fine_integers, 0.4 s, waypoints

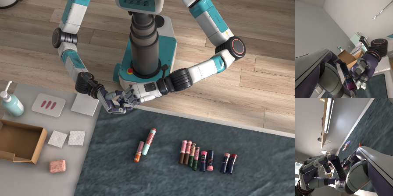R 581 82 116, -20 96 22, 94 25 -25, 18, tips 15 22 122, 15 73 123, 6 37 87, -9 31 78, -18 32 70. L 585 81 137, 31 -55 -78, -36 69 -63, 46, tips 15 -2 122, 15 -89 122, 6 -37 86, -8 -31 78, -18 -32 70. Camera 1155 315 1326, -44 -12 -89, -21 98 -3
58134,8194,11599,-10271,-9739,-9327,1812,1507,2160,12185,1527,7286,12312,630,3658,8668,-873,3097,7844,-1799,3193,6994,58478,8134,13675,-6724,27250,-9631,4617,1528,-177,12203,1518,-8935,12198,613,-3654,8637,-838,-3136,7795,-1825,-3219,7011

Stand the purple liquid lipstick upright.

58066,8527,11676,-10276,-9740,-9339,499,1502,3127,12188,1536,6339,12213,605,3601,8675,-882,3103,7773,-1737,3217,7025,58427,8150,13716,-6725,27249,-9630,3102,1755,-1460,12208,1610,-7417,12279,613,-3662,8652,-840,-3136,7797,-1776,-3263,7023
